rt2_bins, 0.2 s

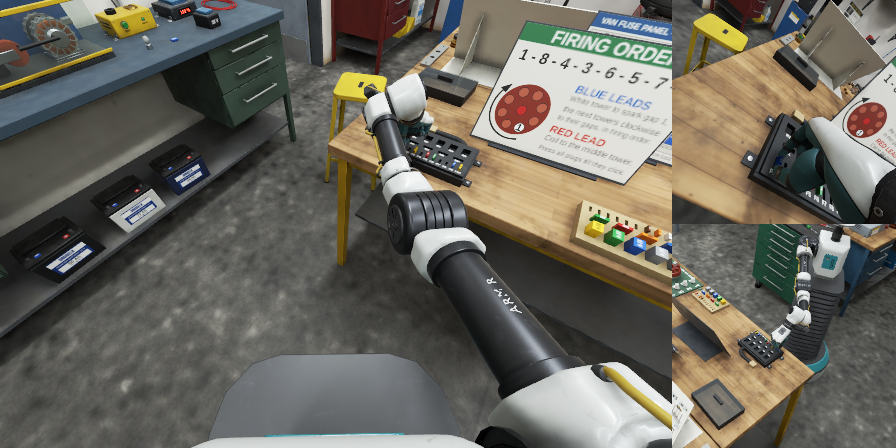R 743 -214 50, 3 -2 -100, 82 -58 4, 4, tips 15 33 124, 16 60 126, 6 45 62, -10 43 56, -22 42 51. Base. Camera 103 -3 530, 59 -1 -81, -1 -100 0

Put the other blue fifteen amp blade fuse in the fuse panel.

0 128 128 126 128 128 128 255 128 128 128 128 128 128 128 128 128 128 128 128 128 128 128 128 128 128
